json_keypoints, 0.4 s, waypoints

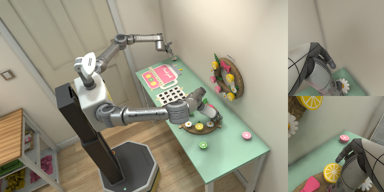R 728 -314 62, 41 16 -90, 34 -94 -1, 41, tips 12 12 134, 16 90 135, 7 47 80, -11 43 71. L 815 481 90, 46 -11 -88, -24 -97 0, 21, tips 15 -24 122, 17 -77 123, 7 -47 80, -11 -43 71. Base. Camera 155 -1113 1301, 13 71 -70, 90 -37 -21
{"right": {"points": [678.5, -333.2, 169.5, 718.1, -285.8, 62.3, 738.5, -342.8, 61.7], "thumb": [12.2, 11.6, 133.5], "index": [16.3, 90.1, 135.3], "middle": [6.9, 46.6, 80.0], "ring": [-10.6, 43.3, 71.4]}, "left": {"points": [760.2, 494.5, 196.1, 810.1, 461.0, 90.2, 819.8, 501.0, 90.1], "thumb": [15.4, -24.5, 121.9], "index": [17.2, -76.6, 123.3], "middle": [7.1, -46.9, 80.0], "ring": [-10.9, -43.3, 71.3]}, "base": [0.0, 0.0, 0.000]}

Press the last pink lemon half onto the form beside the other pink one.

{"right": {"points": [669.2, -355.5, 194.0, 708.8, -309.0, 86.3, 729.5, -366.0, 86.4], "thumb": [12.1, 11.7, 133.5], "index": [16.4, 90.3, 135.3], "middle": [6.9, 46.7, 79.8], "ring": [-10.6, 43.3, 71.5]}, "left": {"points": [759.9, 494.8, 196.1, 809.8, 461.4, 90.1, 819.5, 501.3, 90.1], "thumb": [15.4, -25.0, 121.9], "index": [17.0, -76.7, 123.2], "middle": [7.1, -47.0, 80.1], "ring": [-10.9, -43.2, 71.4]}, "base": [0.0, -0.1, 0.000]}
